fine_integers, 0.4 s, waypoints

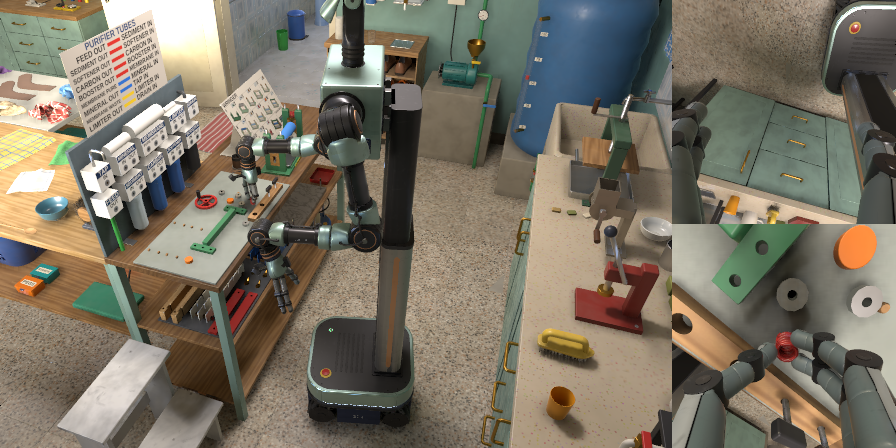R 470 -247 43, 0 0 -100, 55 -84 0, 11, tips 0 -14 145, 12 14 147, -12 14 146. L 223 313 76, -36 17 -92, -5 -99 -16, 126, tips 0 75 145, 12 -74 147, -12 -74 147. Base. Camera -26 1473 1293, 7 -78 -62, -100 -8 -1
46964,-24730,4264,30083,9000,26,1111,0,-1445,14537,1152,1386,14665,-1151,1367,14622,22257,31334,7647,-29229,334,5566,12610,0,7513,14545,1152,-7408,14653,-1151,-7408,14653,0,0,0

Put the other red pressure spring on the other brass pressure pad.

46757,-34932,14205,31103,3977,-264,0,0,-948,14310,1152,925,14503,-1151,1006,14514,22281,31300,7664,-29215,331,5572,12610,0,7515,14544,1151,-7410,14652,-1151,-7410,14652,-1,11,-2
